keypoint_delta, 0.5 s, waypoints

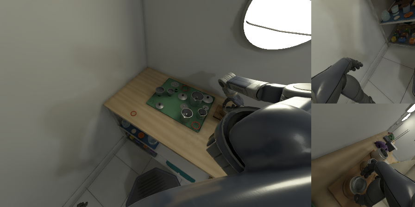R 495 613 429, -2 100 -5, 95 0 -32, 53, tips 15 12 124, 24 81 125, 6 81 125, -10 41 66, -21 39 59. L -376 860 -126, 0 100 0, 50 0 -87, 96, tips 15 12 123, 21 -106 124, 4 -106 125, -13 -107 122, -28 -104 102. Base. Camera 1494, 0 80 60, 100 0 0

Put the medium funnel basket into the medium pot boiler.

R494481499507501501498500504t500500500i500500500m500500500r500500500l500500500 L500500500500500500500500500 B500500500
